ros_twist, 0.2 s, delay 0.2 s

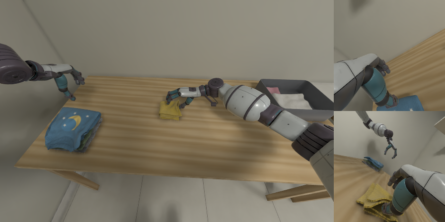R 752 -48 843, 2 57 -82, 2 82 57, 62, tips 21 17 154, 30 99 154, 5 99 154. L 685 430 1015, 14 0 -99, -99 -2 -14, 80, tips 21 -8 153, 30 -108 154, 6 -108 154. Base. Head 0 49. Camera 212 0 1395, 66 0 -75, 0 -100 0

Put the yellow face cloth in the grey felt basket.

right_twist: {linear: {x: 0.000, y: -0.008, z: -0.001}, angular: {x: 0.00, y: 0.00, z: 0.00}}
right_gripper: {position: 0.062}
right_thumb: {thumb_x: 0.000, thumb_y: 0.000, thumb_z: 0.000}
right_index: {index_x: 0.000, index_y: 0.000, index_z: 0.000}
right_middle: {middle_x: 0.000, middle_y: 0.000, middle_z: 0.000}
left_twist: {linear: {x: 0.000, y: 0.000, z: 0.000}, angular: {x: 0.00, y: 0.00, z: 0.00}}
left_gripper: {position: 0.080}
left_thumb: {thumb_x: 0.000, thumb_y: 0.000, thumb_z: 0.000}
left_index: {index_x: 0.000, index_y: 0.000, index_z: 0.000}
left_middle: {middle_x: 0.000, middle_y: 0.000, middle_z: 0.000}
cmd_vel: {linear: {x: 0.000, y: 0.000}, angular: {z: 0.00}}
head: {pan: 0.00, tilt: 0.00}
